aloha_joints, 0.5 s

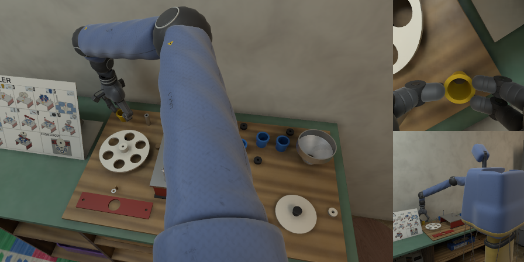R joints 90 -5 -118 58 -65 14 111, 886 155 54, 0 0 -100, 71 71 0, 34, tips 0 -30 158, 15 27 160, -15 27 160. Torso joints 836. Camera 141 -215 907, 61 6 -79, 4 -100 -4
[1.569, -0.084, -2.067, 1.010, -1.138, 0.246, 1.934, 0.22, 0.000, -0.030, 0.158, 0.015, 0.027, 0.160, -0.015, 0.027, 0.160, 0.836]

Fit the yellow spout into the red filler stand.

[1.581, -0.078, -2.057, 1.023, -1.149, 0.247, 1.937, 0.13, 0.000, -0.026, 0.158, 0.015, 0.024, 0.159, -0.015, 0.024, 0.159, 0.836]
